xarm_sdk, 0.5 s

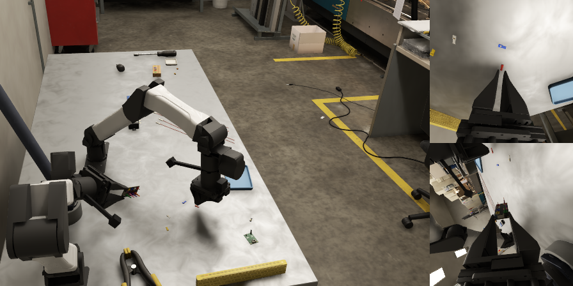R 174 -44 109, 56 69 -46, -40 -26 -88, 29. L 388 12 26, 2 0 -100, 67 74 1, 10. Camera 275 -1005 865, 13 84 -53, 99 -12 5
right.set_servo_cartesian([174.3, -44.2, 109.4, -117.5, 7.7, -42.9])
right.set_gripper_position(326)
left.set_servo_cartesian([387.7, 11.8, 25.6, 179.4, 1.0, 137.6])
left.set_gripper_position(118)

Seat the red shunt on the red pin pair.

right.set_servo_cartesian([174.4, -44.2, 109.6, -117.4, 7.7, -43.0])
right.set_gripper_position(212)
left.set_servo_cartesian([387.8, 11.8, 12.1, 179.4, 1.3, 137.6])
left.set_gripper_position(229)
